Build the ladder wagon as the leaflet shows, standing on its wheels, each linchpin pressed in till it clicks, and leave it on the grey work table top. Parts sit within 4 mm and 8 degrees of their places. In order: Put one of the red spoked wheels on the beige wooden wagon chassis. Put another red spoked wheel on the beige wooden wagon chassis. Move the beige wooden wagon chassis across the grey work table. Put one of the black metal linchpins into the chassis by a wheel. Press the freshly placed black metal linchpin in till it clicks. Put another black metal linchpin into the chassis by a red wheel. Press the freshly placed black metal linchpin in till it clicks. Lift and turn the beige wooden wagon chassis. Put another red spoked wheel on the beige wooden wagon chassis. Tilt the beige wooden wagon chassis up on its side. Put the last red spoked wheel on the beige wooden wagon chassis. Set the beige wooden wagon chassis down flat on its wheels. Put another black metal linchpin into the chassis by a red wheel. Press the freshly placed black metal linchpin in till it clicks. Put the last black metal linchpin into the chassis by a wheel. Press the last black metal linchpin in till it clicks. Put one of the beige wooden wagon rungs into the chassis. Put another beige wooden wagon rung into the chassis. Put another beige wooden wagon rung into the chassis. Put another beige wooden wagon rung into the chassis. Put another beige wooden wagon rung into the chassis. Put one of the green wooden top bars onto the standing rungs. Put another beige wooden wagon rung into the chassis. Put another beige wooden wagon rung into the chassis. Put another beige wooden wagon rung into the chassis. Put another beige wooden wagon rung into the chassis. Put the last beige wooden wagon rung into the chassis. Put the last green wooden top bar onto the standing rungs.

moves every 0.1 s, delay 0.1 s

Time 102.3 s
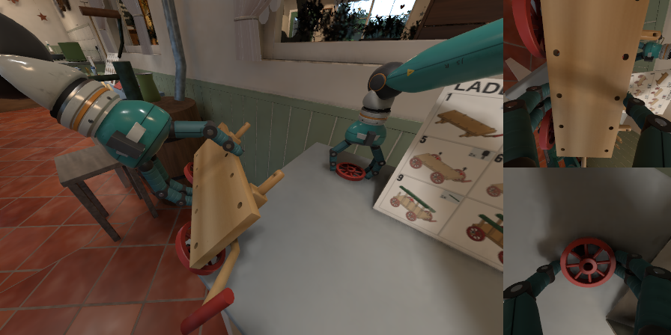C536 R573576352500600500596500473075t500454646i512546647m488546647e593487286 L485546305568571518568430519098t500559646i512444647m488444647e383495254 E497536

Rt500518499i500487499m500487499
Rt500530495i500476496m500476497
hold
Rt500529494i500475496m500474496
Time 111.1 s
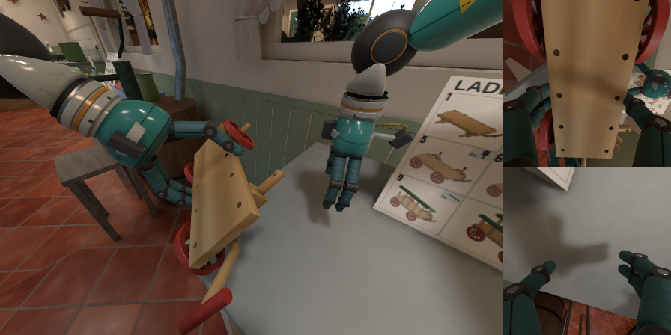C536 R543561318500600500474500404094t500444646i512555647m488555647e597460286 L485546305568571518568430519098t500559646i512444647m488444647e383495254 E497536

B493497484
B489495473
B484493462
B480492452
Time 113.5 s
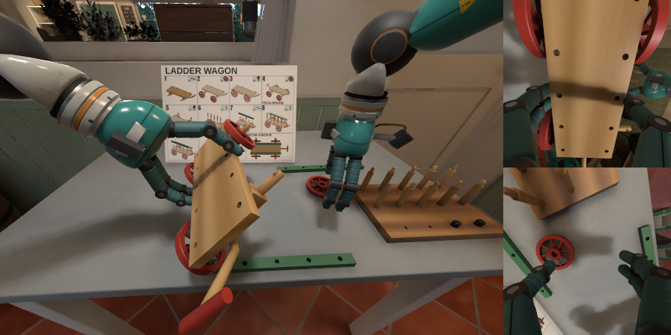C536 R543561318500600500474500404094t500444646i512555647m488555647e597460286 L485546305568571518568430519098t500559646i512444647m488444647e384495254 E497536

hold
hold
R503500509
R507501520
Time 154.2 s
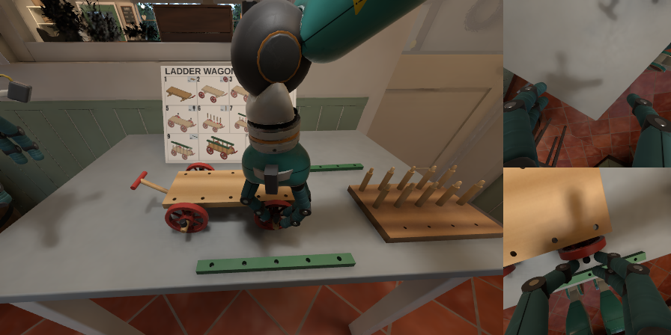C536 R512561298512599505598489482019t500480646i512518647m488515646e569463294 L403546306500600500558500419119t500569645i512433647m488433647e371464242 E497536

R493497496498489507500
R493500497498489507500m500501500
R496501498499493505500
hold
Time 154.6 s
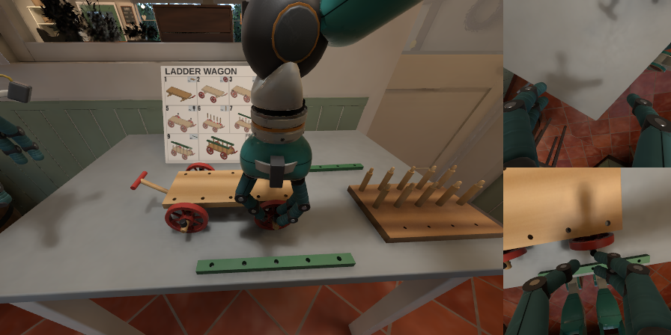C536 R509559297502600503600498497020t500481646i512518647m488517646e573462294 L403546306500600500558500419119t500569645i512433647m488433647e371464242 E497536

R500500500
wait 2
R500502499
R500504499499500499500
R500504499
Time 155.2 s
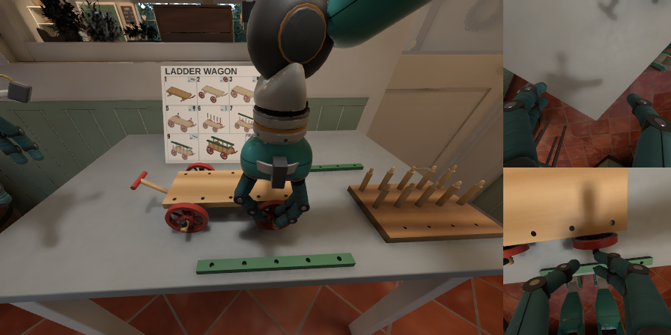C536 R509560297500600503600500499020t500481646i512518647m488518646e574463293 L403546306500600500558500419119t500569645i512433647m488433647e371464242 E497536

R501504500
R501504500
R501505500
R501505500
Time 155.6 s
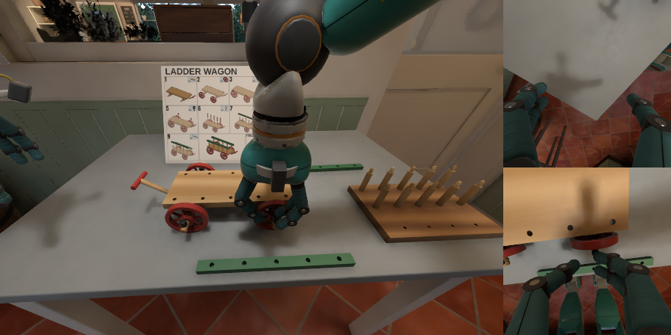C536 R509561297501600502600499499019t500481646i512517646m488518646e573464294 L403546306500600500558500419119t500569645i512433647m488433647e371464242 E497536

R501506500
R500507500i500503502
R500507500i500504502
R500508500i500505503
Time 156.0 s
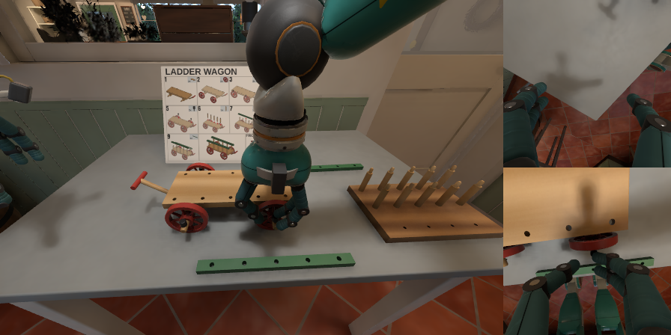C535 R509562297501600502600499499018t500481646i512515645m488518646e573464294 L403546306500600500558500419119t500569645i512433647m488433647e371464242 E497536

R500509500i500506503
Ri500507504
R501505500
Ri500507504
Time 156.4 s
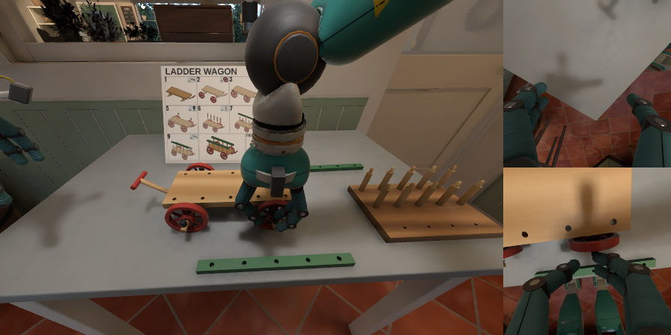C536 R509563297501600502600499499019t500481646i512516645m488518646e573465294 L403546306500600500558500419119t500569645i512433647m488433647e371464242 E497536

Ri500507505
R500504500i500508505
R497494498i500509505
R493483497500501500500t500501500i500505503
R492474497500507500500i500499499m500499500
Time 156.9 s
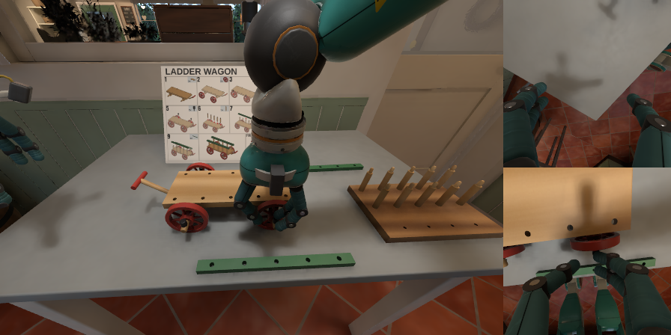C536 R509561296502600502600499499021t500481646i512520648m488518646e573464294 L403546306500600500558500419119t500569645i512433647m488433647e371464242 E497536

R494472497500515500500i500495498e498481498
R505480503500522501500i500496498e507484497
R518488511499527501500
R528494515499529501500
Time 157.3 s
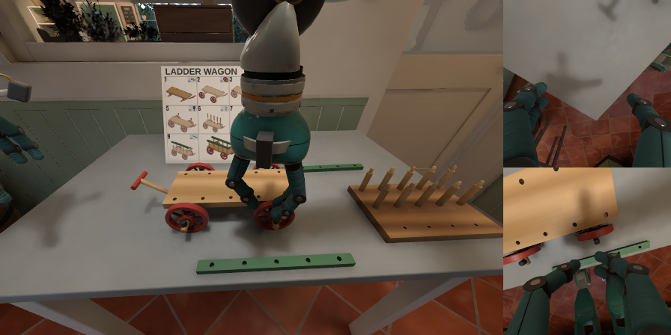C536 R508551296502600503597499478019t500482646i512518647m488517646e573457293 L403546306500600500558500419119t500569645i512433647m488433647e371464242 E497536

R533496518500529501500
R534498518500529500500
R534498518499530500500
R534498518499529500500
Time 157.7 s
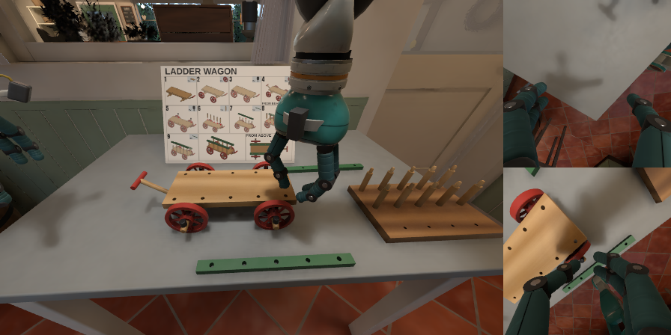C536 R521549304501600502578500437018t500482646i512517647m488517646e586455290 L403546306500600500558500419119t500569645i512433647m488433647e371464242 E497536

R535498519500529500500e524495489
R535498518500529500500e522495489
R534498519500529501500e521497489
R534499518500529500500
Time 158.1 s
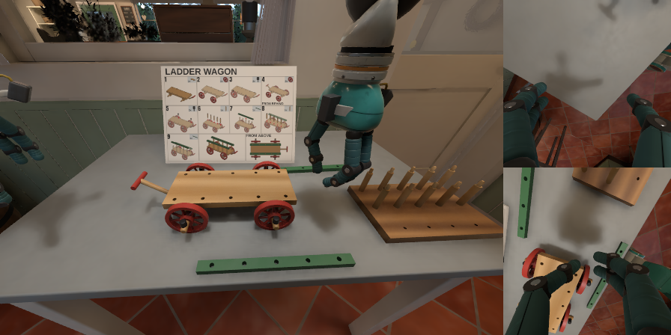C536 R536548312501600501543500410018t500482646i512517647m488517646e597454285 L403546306500600500558500419119t500569645i512433647m488433647e371464242 E497536

R535497519500529500500
R535498518500529500500
R534498518500529500500
R534498518500530500500
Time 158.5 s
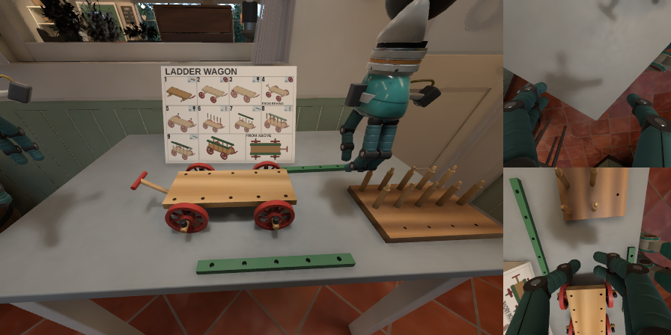C536 R551547320500600500499500400018t500482646i512517647m488517646e605453280 L403546306500600500558500419119t500569645i512433647m488433647e371464242 E497536

R533499518500529500500
R527505515500528500500
R520512511500527500500
R512516506500522500500e498505502
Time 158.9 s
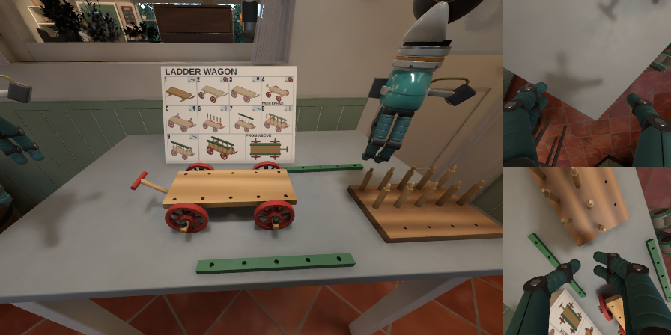C536 R566548328500600500451500413018t500482646i512517647m488517646e610456278 L403546306500600500558500419119t500569645i512433647m488433647e371464242 E497536

R504516502500516500500
R500510501500508500500
hold
hold
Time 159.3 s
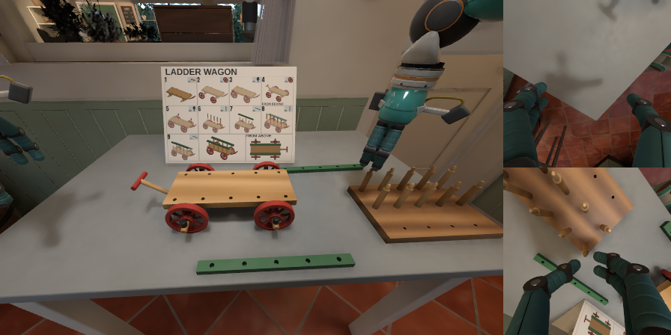C536 R568553329500600499434500424018t500482646i512517647m488517646e609457279 L403546306500600500558500419119t500569645i512433647m488433647e371464242 E497536

R500499500500500500500
R500501500
R501507501
R502514501501500500500
R501517501
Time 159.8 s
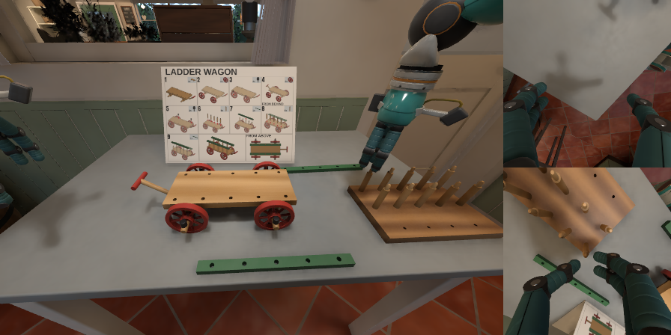C536 R568554330500600499434500425018t500482646i512517647m488517646e609458279 L403546306500600500558500419119t500569645i512433647m488433647e371464242 E497536

R500517500
R500516500
R501514500t500504500i500496500m500497500
R500510500t500505500i500494500m500495500
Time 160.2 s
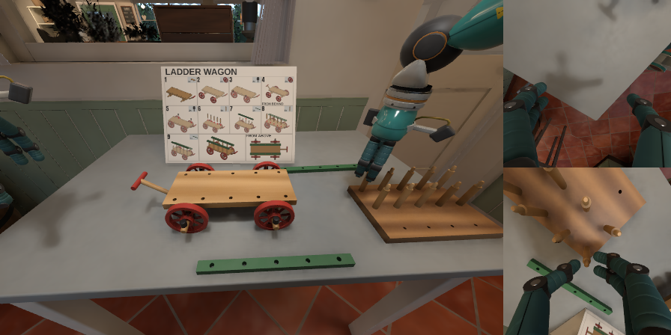C536 R569562330500600500434500425018t500482646i512517647m488517646e608462280 L403546306500600500558500419119t500569645i512433647m488433647e371464242 E497536

Rt500505500
R500501500t500505500i500494500m500495500
Rt500505500i500494500m500495500
Rt500501500i500499500m500495500
